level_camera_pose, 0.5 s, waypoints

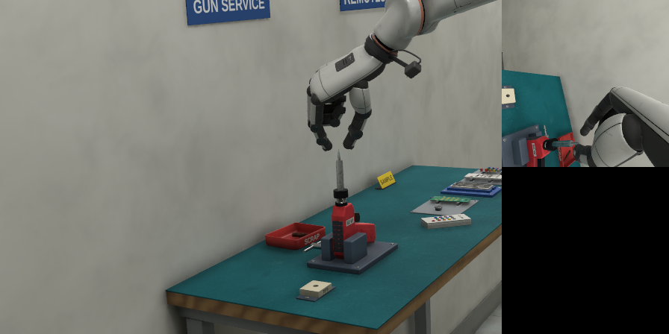R 152 268 1540, 0 91 42, -100 -1 1, 8, tips 21 46 176, 22 87 178, 9 62 105, -14 57 94, -30 56 84. Base. Camera 1305, -1 20 98, 100 7 0
R538567635500591542400499501008t500500500i500500500m500500500r500500500l500500500 B500500500

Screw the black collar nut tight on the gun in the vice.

R538566638498597526401501489008t500499500
